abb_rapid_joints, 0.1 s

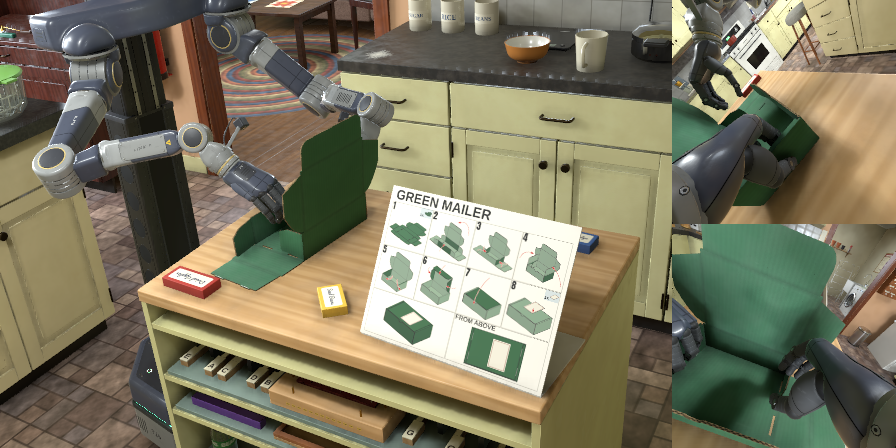R joints 50 65 -88 98 43 -52 57, 570 -120 99, 12 34 -93, 99 1 14, 37, tips 15 21 124, 21 73 125, 4 73 125, -12 73 121, -27 75 109. L joints 17 57 -47 50 79 -92 -85, 546 81 32, -1 -7 -100, 25 97 -7, 1, tips 21 -37 122, 22 -56 126, 7 -52 124, -12 -47 119, -28 -48 109. Torso joints 601. Base. Camera 1815 -1149 885, -64 62 -46, 73 68 -9
T_ROB_R: MoveAbsJ [50.4,65.1,-87.6,97.9,42.7,-51.9,57.5], vmax, fine, tool0;
T_ROB_R: g_MoveTo 36.9;
T_ROB_R: Set_thumb [15.4,21.2,124.3];
T_ROB_R: Set_index [21.2,72.8,125.3];
T_ROB_R: Set_middle [3.7,73.3,125.4];
T_ROB_R: Set_ring [-12.3,73.1,121.3];
T_ROB_R: Set_little [-27.2,75.4,108.9];
T_ROB_L: MoveAbsJ [17.5,57.1,-46.6,50.1,78.7,-92.2,-85.2], vmax, fine, tool0;
T_ROB_L: g_MoveTo 1.2;
T_ROB_L: Set_thumb [21.2,-37.4,122.3];
T_ROB_L: Set_index [22.1,-55.6,126.0];
T_ROB_L: Set_middle [7.5,-51.6,123.9];
T_ROB_L: Set_ring [-11.9,-47.0,119.3];
T_ROB_L: Set_little [-27.5,-48.5,108.8];
Set_torso [600.9];
Set_base [0.0,0.0,0.0];

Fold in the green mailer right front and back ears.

T_ROB_R: MoveAbsJ [59.7,66.5,-88.0,99.9,55.5,-50.0,48.7], vmax, fine, tool0;
T_ROB_R: g_MoveTo 37.3;
T_ROB_R: Set_thumb [15.4,21.8,124.3];
T_ROB_R: Set_middle [3.7,72.3,125.3];
T_ROB_R: Set_ring [-12.3,73.0,121.3];
T_ROB_R: Set_little [-27.2,75.8,108.9];
T_ROB_L: MoveAbsJ [17.2,56.2,-47.2,48.6,78.0,-91.3,-86.3], vmax, fine, tool0;
T_ROB_L: g_MoveTo 0.0;
T_ROB_L: Set_thumb [21.3,-76.2,99.1];
T_ROB_L: Set_index [18.4,-28.8,112.1];
T_ROB_L: Set_middle [5.2,-40.4,117.8];
T_ROB_L: Set_ring [-11.7,-45.8,118.7];
T_ROB_L: Set_little [-27.4,-48.4,108.9];
Set_torso [599.4];
